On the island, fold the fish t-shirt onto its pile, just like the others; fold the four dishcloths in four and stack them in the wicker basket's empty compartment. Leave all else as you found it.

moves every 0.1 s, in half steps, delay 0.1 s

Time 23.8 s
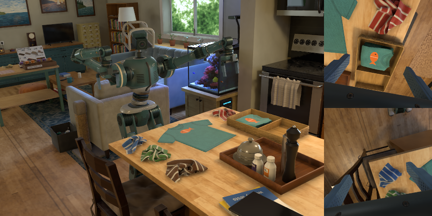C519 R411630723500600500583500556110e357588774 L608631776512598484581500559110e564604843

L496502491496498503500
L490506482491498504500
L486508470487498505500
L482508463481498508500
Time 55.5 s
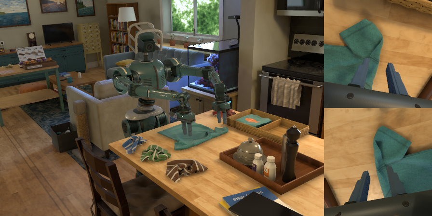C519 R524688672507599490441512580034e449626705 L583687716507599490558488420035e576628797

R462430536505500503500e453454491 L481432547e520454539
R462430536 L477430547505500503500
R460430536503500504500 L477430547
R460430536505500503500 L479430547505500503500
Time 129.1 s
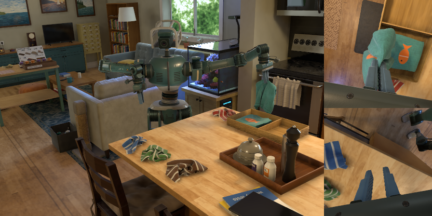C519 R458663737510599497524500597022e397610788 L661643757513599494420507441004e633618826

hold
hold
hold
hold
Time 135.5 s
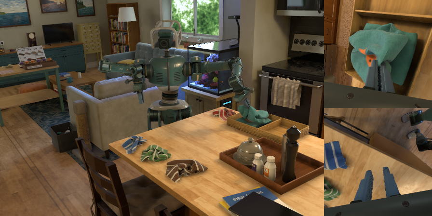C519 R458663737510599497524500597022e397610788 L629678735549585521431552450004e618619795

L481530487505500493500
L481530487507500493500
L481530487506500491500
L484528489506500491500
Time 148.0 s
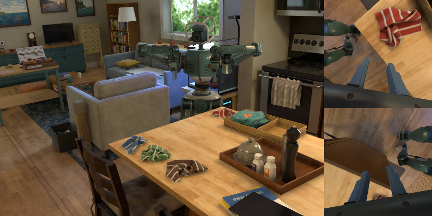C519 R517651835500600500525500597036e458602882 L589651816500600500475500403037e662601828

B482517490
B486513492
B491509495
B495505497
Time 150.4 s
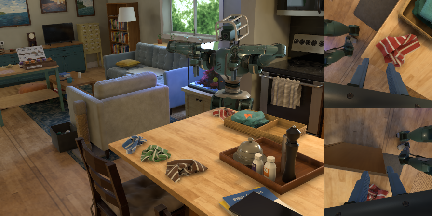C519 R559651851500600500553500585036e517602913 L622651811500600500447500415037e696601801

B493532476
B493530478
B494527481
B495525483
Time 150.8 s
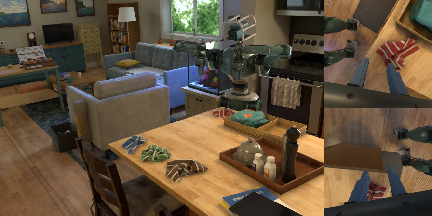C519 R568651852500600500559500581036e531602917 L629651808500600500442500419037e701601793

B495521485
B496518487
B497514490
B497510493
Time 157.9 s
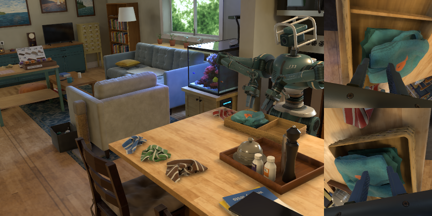C519 R637687764476587456571547552036e605617844 L657685744451586490429453448037e715612686

R497520496502500498500 L496524499
R495524497503500495500 L496528499501500496500
R495524497503500495500 L496528499503500495500e492510502
R498524498 L494526499504500497500
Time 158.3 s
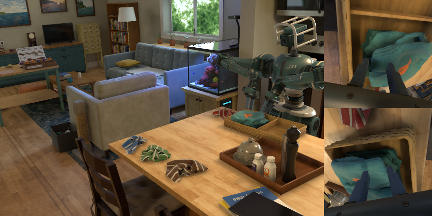C519 R636691764477588458572544553036e604620843 L656690743453588491428456447037e713615686

R498524498504500497500 L496526499504500497500
R495524497503500495500 L496526499503500495500
R497522496 L496524499
R498512498502500498500 L498516500502502498500
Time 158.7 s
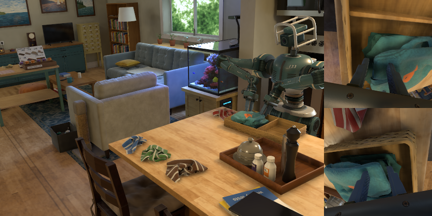C519 R636697763480589459573541554036e603623842 L655696743455589493427459446037e712619686

hold
R498502500500500500500
hold
R500500500
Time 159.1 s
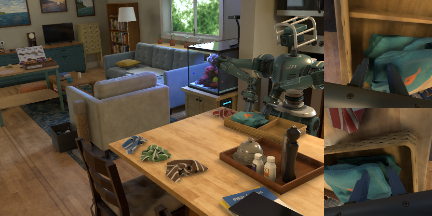C519 R636698763480589460574541554036e603624842 L655697743456590494426460446037e712619686

hold
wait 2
R500498498
hold
hold
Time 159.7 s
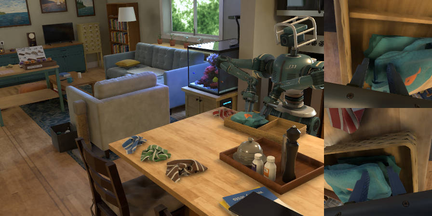C519 R636698763480589460574541554036e603623842 L655697743456590494426460446037e712619686

hold
R498504498500500500492 L495504497500498500492
R495508497 L493506497
L495506497500500500492
R500502500500500500492 L498504498500500500491
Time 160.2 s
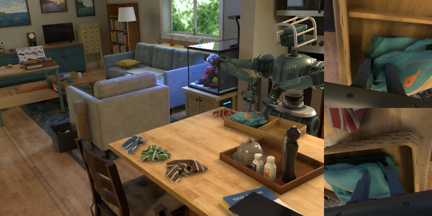C519 R635698763480589460574541554028e603624841 L654697743456590493426460446025e712620686

hold
R500500500
hold
hold
R500502500500500500492 L500504500500500502492
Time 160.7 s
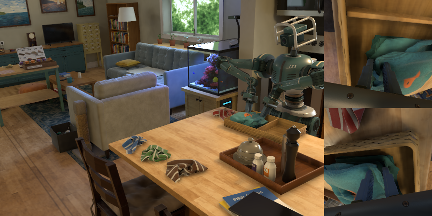C519 R635699763480589460574541554020e603624841 L654698742456590493426460446020e712620686

R500504500 L500506500
R500504500500500500495 L500504498500500500495
R500502500
R500502502502500498497 L500504500500500500497
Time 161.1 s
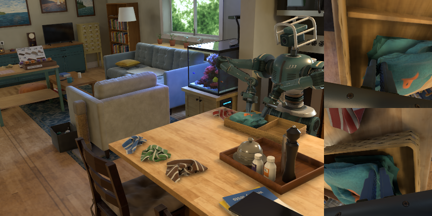C519 R635699763480589459573541554006e603624841 L654698742455589493427459446008e712620686

hold
L502506502500500498497
hold
hold
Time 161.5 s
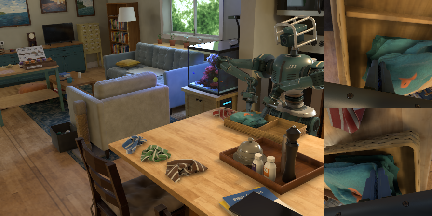C519 R635698763480589460574541554004e603624841 L654698742455589493427458446003e712620686

hold
hold
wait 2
R502504500500500500500
hold
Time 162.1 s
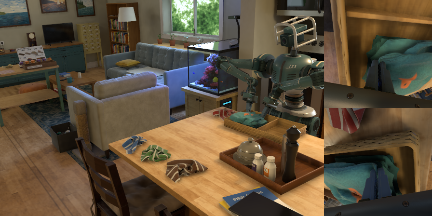C519 R635699763480589459574541554004e603624841 L654698742455589493427459446003e712620686

hold
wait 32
R500490502507500495500 L502492498503500493500
R502478502513502491500e505468493 L503480495504500487500
R502472502513502491500 L503470493503498485500
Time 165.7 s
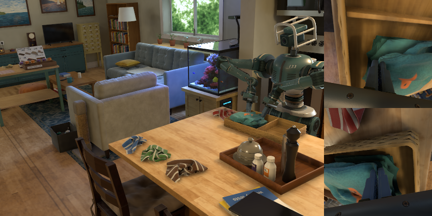C519 R635697763482591462575538555003e604621841 L654697742458591494425462445003e713618686

R502470500513502493500 L503470495503498485500
R500470500513502493500 L501470496503498485500
R500470500511502494500 L501470494501498485500
R500466500507502495500 L502466491
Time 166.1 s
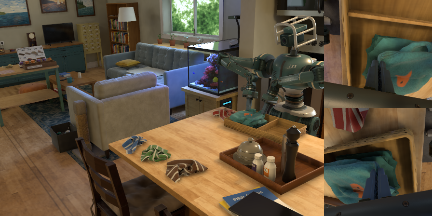C519 R635690763486595471577528557003e605616839 L655690741469595496423472443003e714612687

R498464502 L502464487
R498464500 L504464487
R498464500 L501464485
R498462500 L501464485e522480498
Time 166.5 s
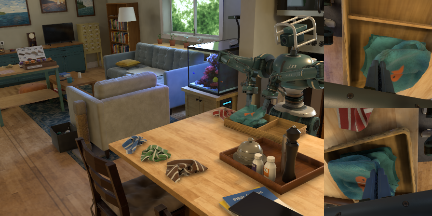C519 R635682763488596474578526557003e606612841 L655682739471596496422474443003e718609686

R498462500 L501462485e522478500
R498462498 L502462487
R500464498e507478505 L502464487
R500464500 L501464485
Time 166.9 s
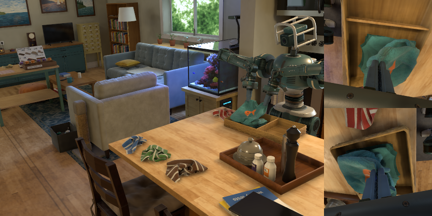C519 R635674763488596473578526557003e607608843 L656673736471596496422474443003e723605686

R498464500 L501464485
R498462500 L500462488
R498466500500498500500 L500466488
R500480500 L500480492
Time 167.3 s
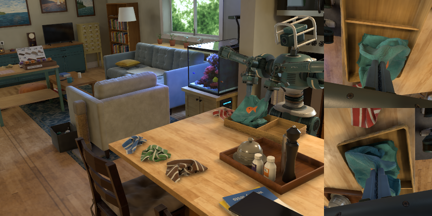C519 R634666763488596473578526557003e608605844 L656665733471596496422474443003e727603685

hold
R500500500
hold
hold
hold
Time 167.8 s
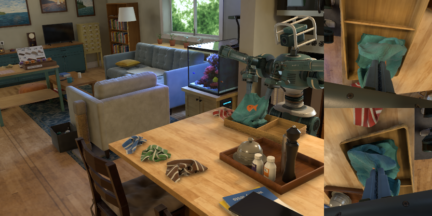C519 R634664763488596473578526557003e608605845 L656663732471596496422474443003e727603685

R500502500
L502502502
hold
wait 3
R496472499500500502500 L495472497498500500500
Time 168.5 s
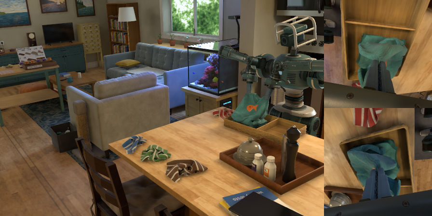C519 R634664763488596473578526557003e608605844 L656664732471596496422474443003e727603685

R491444498499500504500 L493444493496498501500
R491432498499502504500e516468507 L493432493496498501500e509470513
R491434498499502504500 L492434491496500503500e509470515
R491434496499500504500 L492434491494500503500
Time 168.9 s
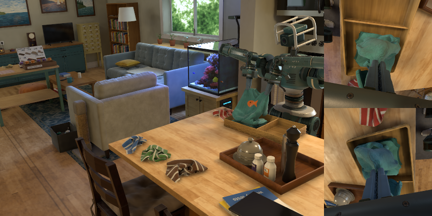C519 R632652762485595473578528556003e611599846 L655652731470595494423472443003e729597688

R489436496499500506500 L492436491494500503500
R489436496 L490436492496500503500
R491436496499500504500 L492436491496498503500
R491434496499500504500 L492434491494498503500
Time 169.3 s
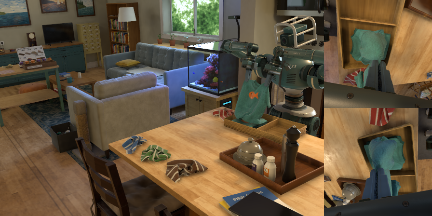C519 R630638761482594472577531556003e614594846 L653637729468594491423468444003e730593690

R491436496499500504500e518472498 L493436493e502474518
R493438497499500504500 L495438497496500503500e503474518
R498438500497502505500 L498440498494500503500e503476518
R500438500497502507500 L500440498496500503500
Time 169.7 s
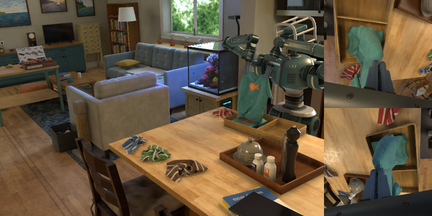C519 R628624760478593471576535555003e618588846 L652623728466593488424465445003e730587694

R502440500 L500440500496498503500
R502440500499500504500 L500440500497498505500
R500440502497500505500 L500440500497500505500
R500442502497500505500 L500440500496500503500
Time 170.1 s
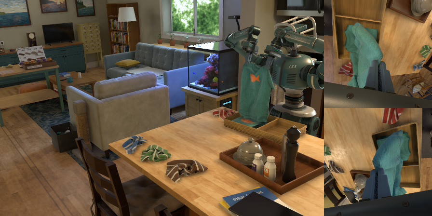C519 R628610760475592470575538555003e621584844 L652610728463592485426462445003e730583697

R500440500497500505500e521476494 L500440500496500503500e501474524
R500440500499500504500e525474493 L498440500496500503500
R500444500499500504500e523478491 L500444500496498503500
R500466500 L500466500
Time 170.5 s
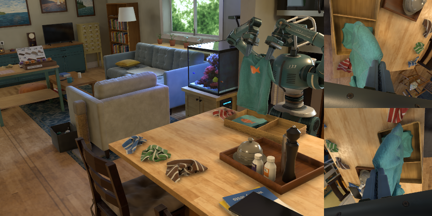C519 R628597760472591469573541554003e626579842 L652596728462591483426459446003e730578703

L500490498498500502500
L498500498
hold
hold
